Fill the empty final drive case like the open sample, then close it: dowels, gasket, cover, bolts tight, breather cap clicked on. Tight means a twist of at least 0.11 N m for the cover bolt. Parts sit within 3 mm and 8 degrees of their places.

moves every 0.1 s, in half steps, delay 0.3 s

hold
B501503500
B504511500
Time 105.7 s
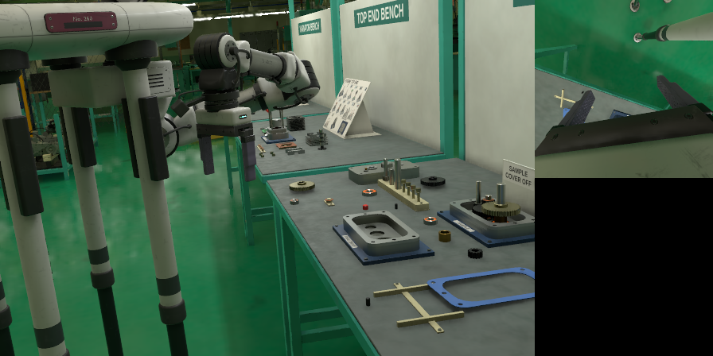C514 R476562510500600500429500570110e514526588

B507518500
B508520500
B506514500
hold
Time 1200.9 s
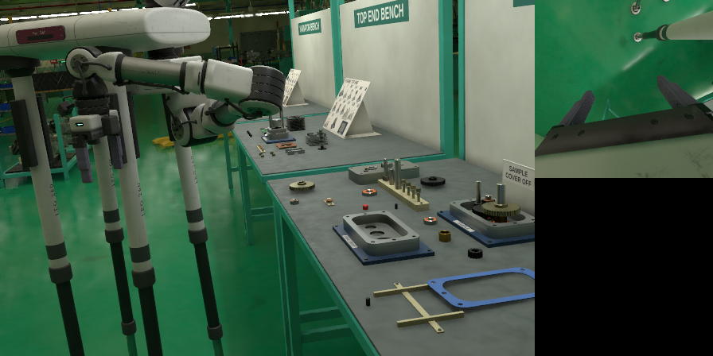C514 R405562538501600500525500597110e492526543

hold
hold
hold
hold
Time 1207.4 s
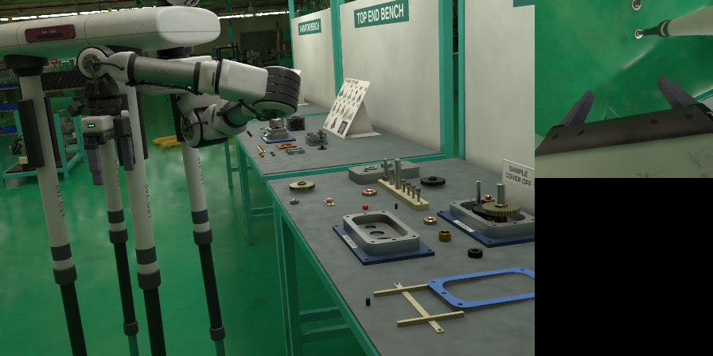C514 R414562532500600500525500597110e501526537

hold
hold
hold
B497501500
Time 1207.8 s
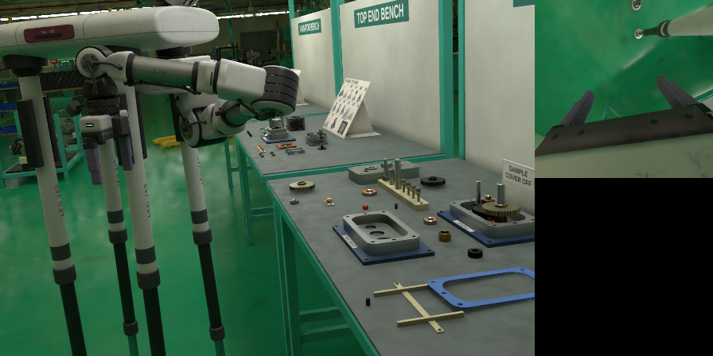C514 R413562532500600500525500597110e500526537

B488504500
B479506500
B478507500
B487504500
hold
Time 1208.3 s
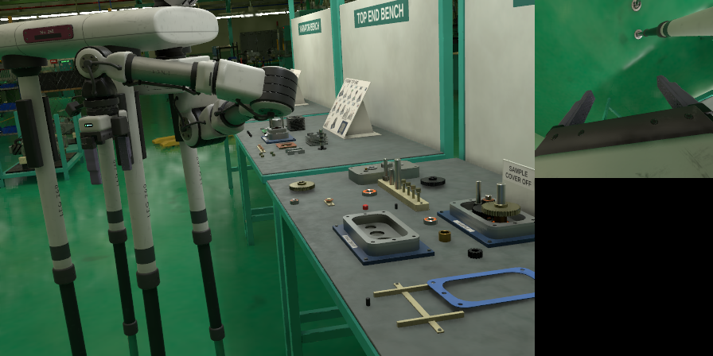C514 R411562534500600500525500597110e496526540

hold
hold
hold
hold
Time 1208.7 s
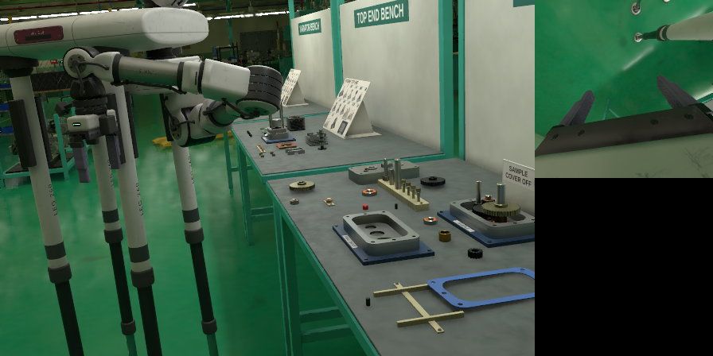C514 R406562537500600500525500597110e493526542

hold
hold
B492504500
B482509500
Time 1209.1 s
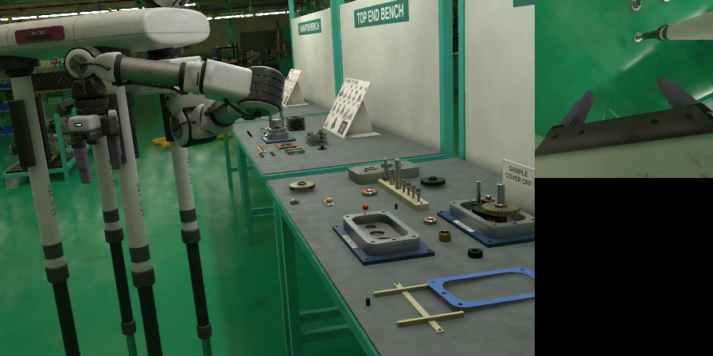C514 R406562536500600500525500597110e493526542

B478511500
B484507500
hold
hold
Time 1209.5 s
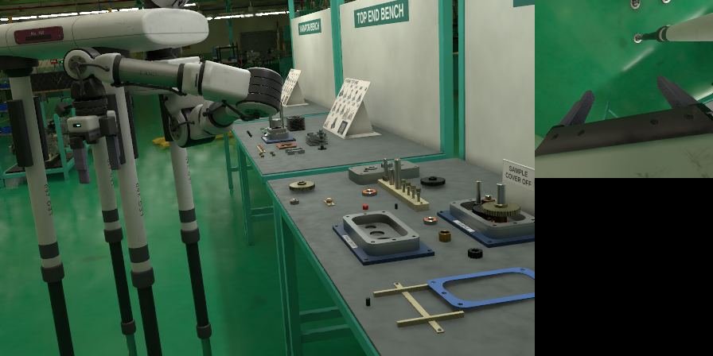C514 R402562540500600500525500597110e488526546

hold
hold
hold
hold
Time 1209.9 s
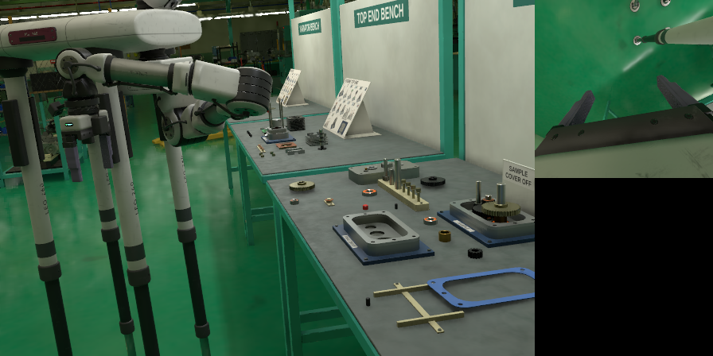C514 R400562541500600500525500597110e487526547

hold
hold
B501500500
B509498500
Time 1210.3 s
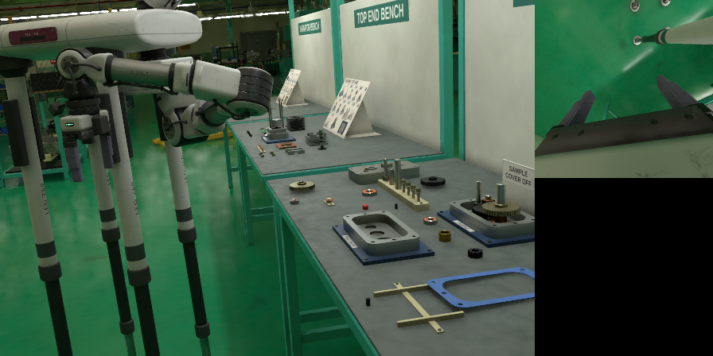C514 R400562541500600500525500597110e487526547

B518495500
B522494500
B515496500
hold
hold
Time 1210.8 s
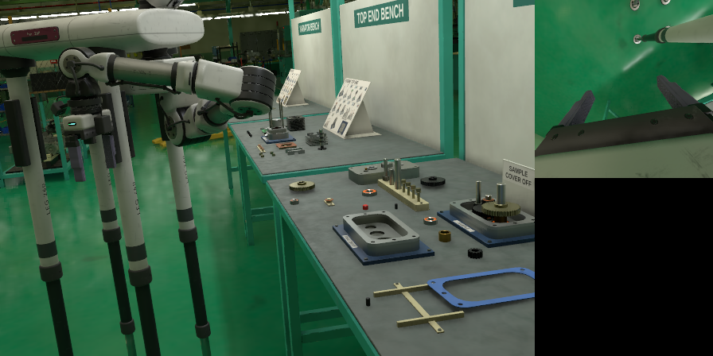C514 R403562540501600500525500597110e490526545

hold
hold
hold
hold
